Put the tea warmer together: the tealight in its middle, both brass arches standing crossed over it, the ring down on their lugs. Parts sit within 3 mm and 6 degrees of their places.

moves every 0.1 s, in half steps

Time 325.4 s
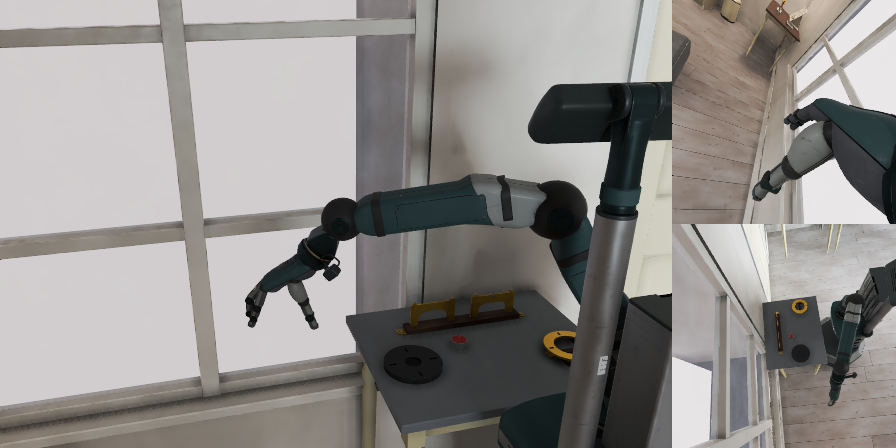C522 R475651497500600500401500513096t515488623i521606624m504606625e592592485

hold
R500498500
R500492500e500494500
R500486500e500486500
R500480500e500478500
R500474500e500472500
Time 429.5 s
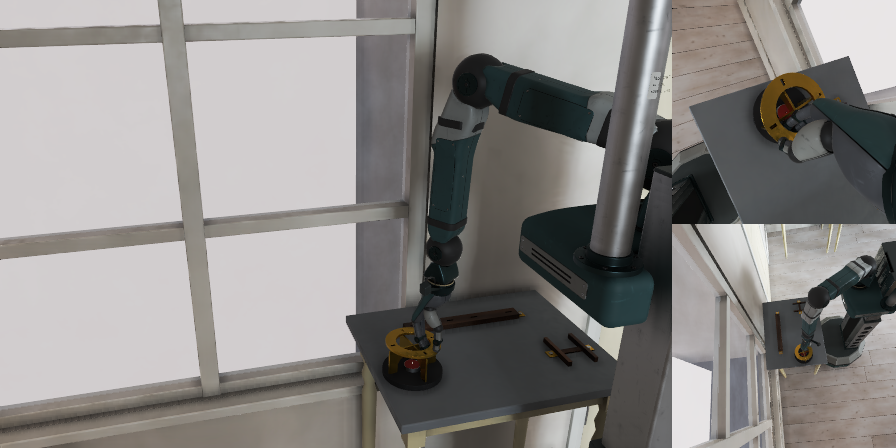C522 R557694536534584457446555564007t515557617i522579626m504579626e567547534

R500498498
R500496498
hold
hold
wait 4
Rt502478508i500504500m500504500
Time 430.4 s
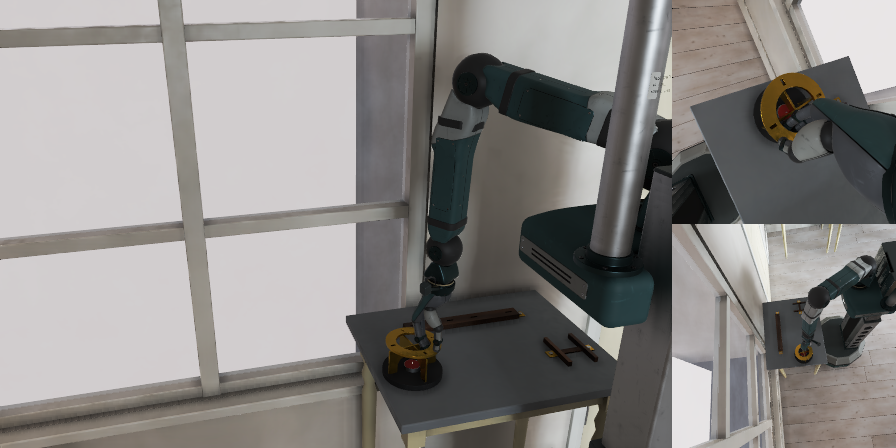C522 R557693536534584457446555564007t515557617i522579626m504579626e567546533

Rt508477507i500507500m500507500
Rt509474507i500508500m500509500
R500500498500500500500t504478503
Rt495480501i500499500m500501500
Rt492482500i500493500m500496500
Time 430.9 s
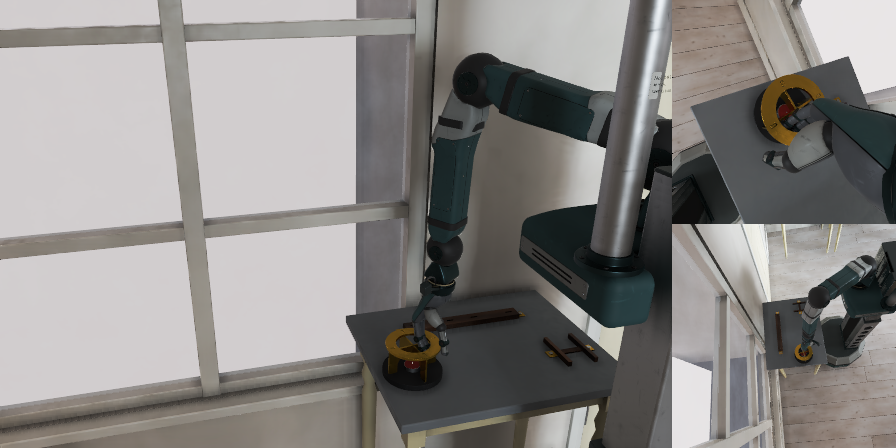C522 R557693536534584457446554564048t521523625i522587626m504586626e567546533

Rt493489499i500487499m500492499
Ri500485499m500489499
Ri500486499m501490499
Rt499500500i500490500
Ri500496500m500502500
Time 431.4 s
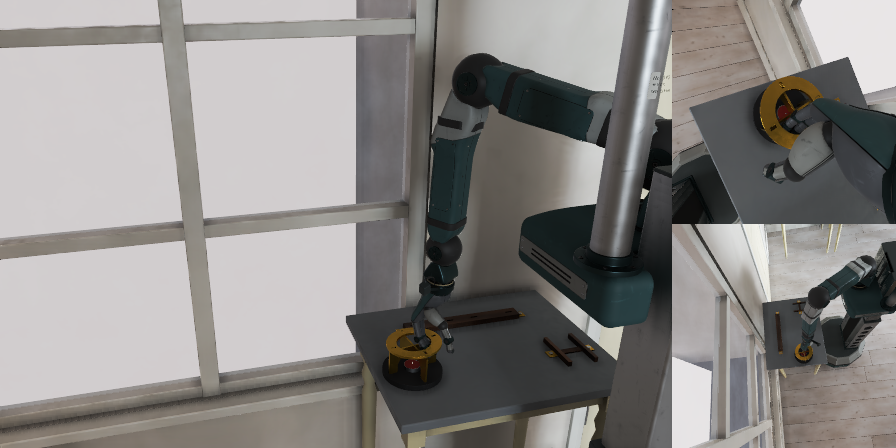C522 R556693536534584457446554565046t514513624i522574626m505573625e567546533

Ri499504501m499507501
R504500496502500502500t501498500i499508499m499509500
R507506492509500511500t501494500i498513498m500510500
R507510488517500519500i498512498
R505508490513500515500m500505500
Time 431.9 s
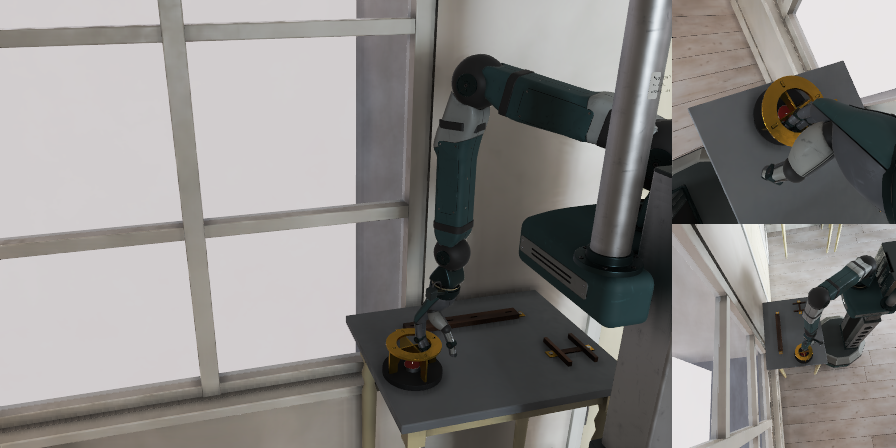C522 R557695535527589463443546568063t515508625i521588625m504585625e567547533

Ri500501500
Ri501497501m500501500
Ri501496501
R500498500t500493500i501503501m500506500
R502490498t500486500i500511500m500515500
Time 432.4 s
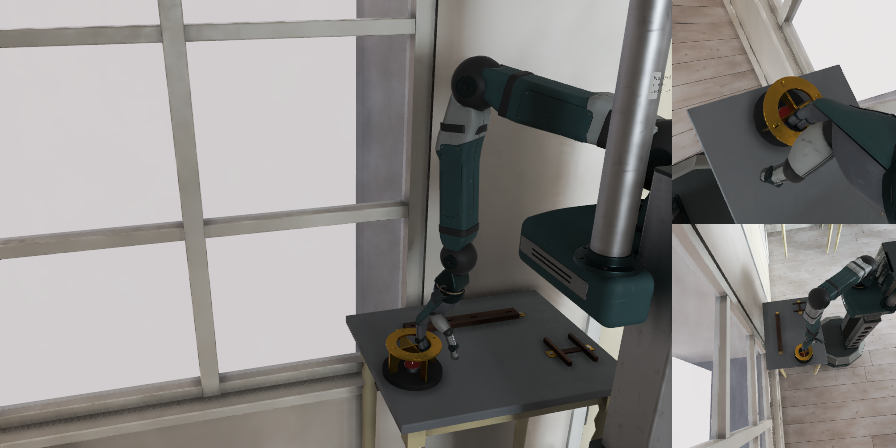C522 R557695534525590465441543569066t515506625i521588626m504588625e567547533

R504484498i500510500
R504488498i500508499m500511499
R500496500m500507499
R496494504496500494500i500502500
R491488509491500489500
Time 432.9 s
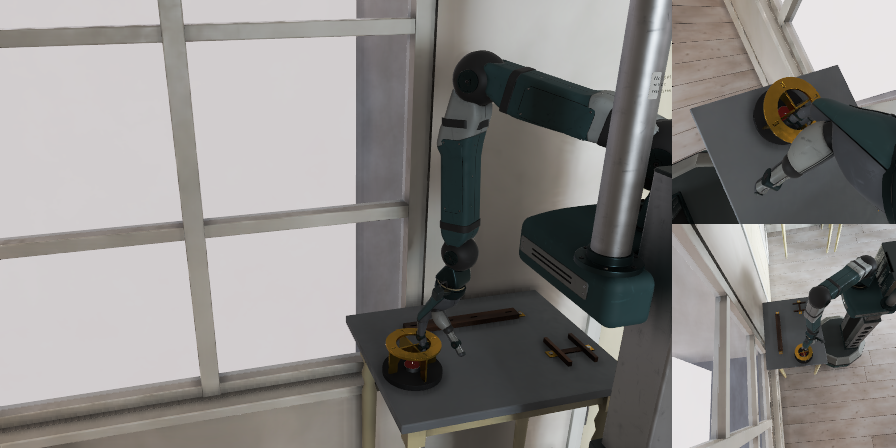C522 R558693534526589463442545568094t515493624i521601625m504603625e567545533

R489480511489500487500m500503499
R489476511489500487500m500503499
R493474508493500491500
R498474502m500498500
R500474500m500497501
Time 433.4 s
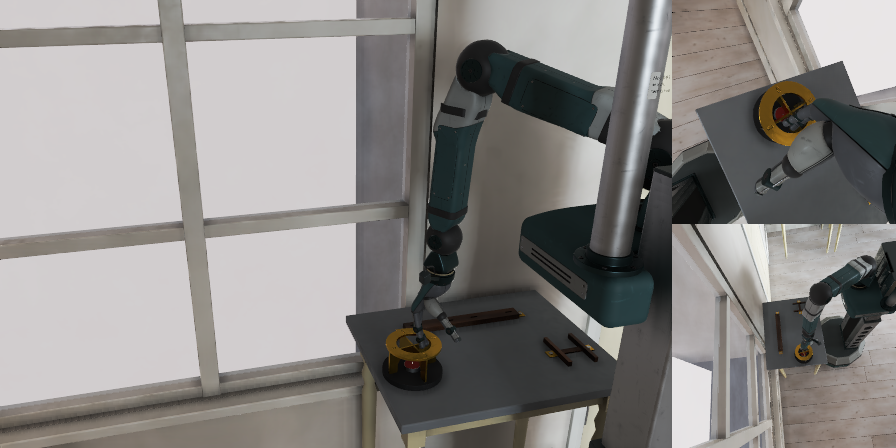C522 R556686536534584457446554564095t515493624i521601626m504605625e568540532

R504470500m500497501
R514458503
R521442508m500499500
R535436511502500500500
R543440511
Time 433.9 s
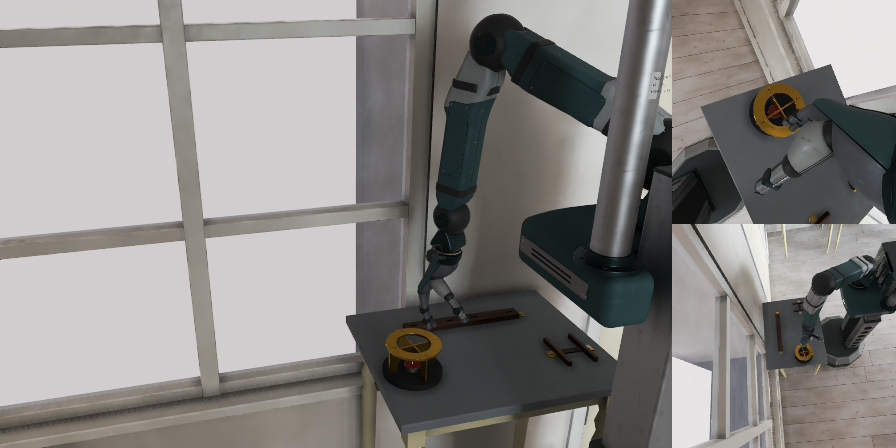C522 R561674537533584458446554565093t515493625i521601626m504601625e575528531

R537454509
R524470506500500500500
R512486503
hold
hold
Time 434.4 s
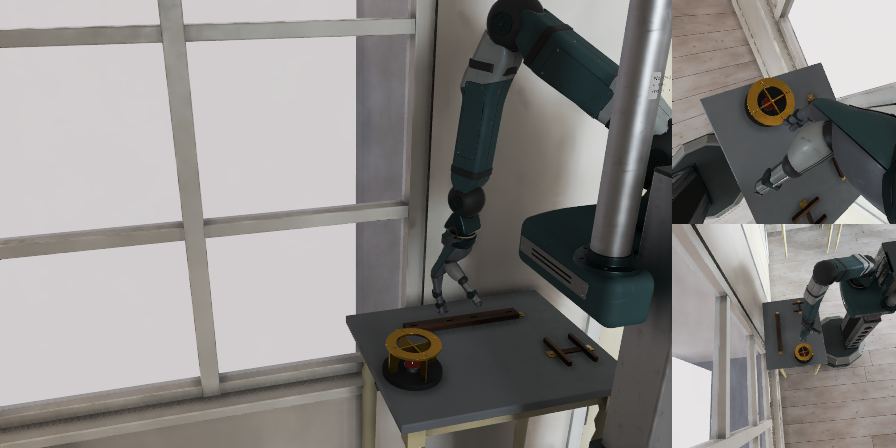C522 R566667538533585458446553565093t515493625i521601626m504601625e580520530

hold
hold
hold
hold
hold
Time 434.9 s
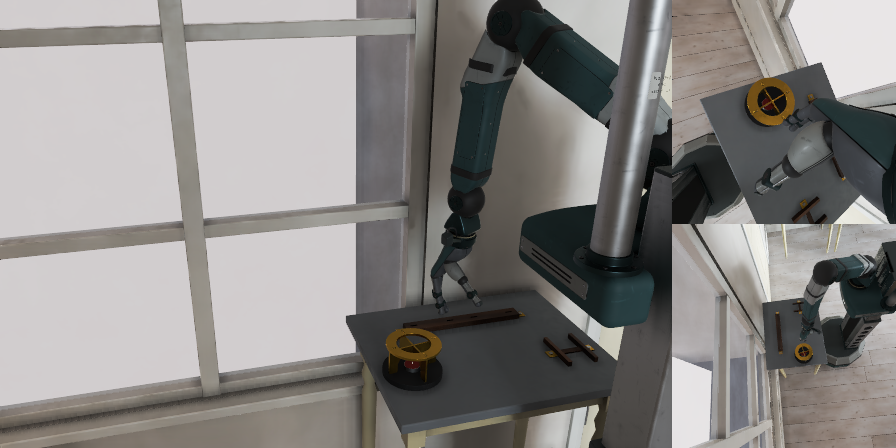C522 R566667538533585458446553565093t515493625i521601626m504601625e580521531

hold
hold
hold
hold
hold
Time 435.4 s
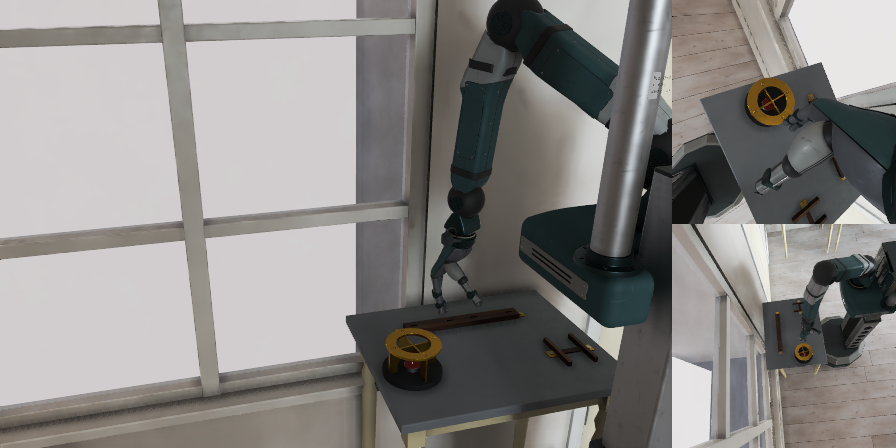C522 R566667538533585458446553565093t515493625i521601626m504601625e580521531

done
